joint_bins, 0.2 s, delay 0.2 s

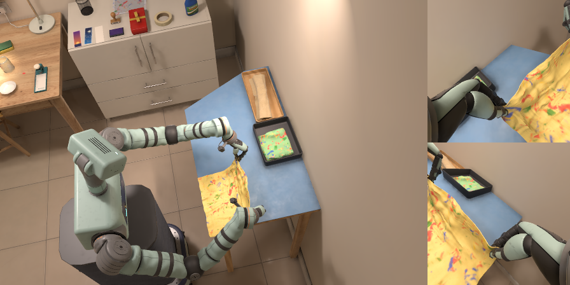R joints 57 19 -7 86 80 -122 66, 593 -117 106, -25 26 -93, 96 21 -20, 0, tips 12 35 105, 18 44 106, 4 43 106. L joints 57 26 -12 88 82 -121 71, 593 144 106, -22 -21 -95, -97 13 20, 0, tips 12 -34 105, 18 -42 105, 2 -39 106. Torso joints 223. Base. Camera 462 -683 1616, 2 53 -85, 98 -18 -9

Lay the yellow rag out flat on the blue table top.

108 129 128 162 115 138 121 1 128 128 128 128 128 128 128 128 128 109 127 130 161 110 136 125 0 128 128 128 128 128 128 128 128 128 128 128 128 128
